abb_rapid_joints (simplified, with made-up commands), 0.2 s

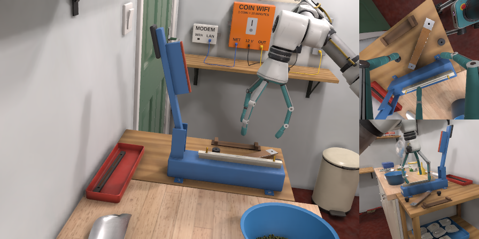R joints 141 25 -89 122 118 -81 -31, 479 59 119, 14 11 -98, -62 78 0, 120, tips 0 -64 199, 58 34 199, -58 34 199. Torso joints 168. Camera 439 1080 545, 23 -89 -39, -96 -28 8
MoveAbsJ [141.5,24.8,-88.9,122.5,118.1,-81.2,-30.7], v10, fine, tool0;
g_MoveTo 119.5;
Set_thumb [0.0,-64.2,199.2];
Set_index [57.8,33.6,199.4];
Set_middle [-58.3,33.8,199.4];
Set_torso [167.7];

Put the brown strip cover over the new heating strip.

MoveAbsJ [139.8,23.4,-88.5,118.3,122.0,-86.0,-38.2], v100, fine, tool0;
g_MoveTo 98.0;
Set_thumb [0.0,-51.3,199.2];
Set_index [46.9,27.6,199.4];
Set_middle [-48.3,27.8,199.5];
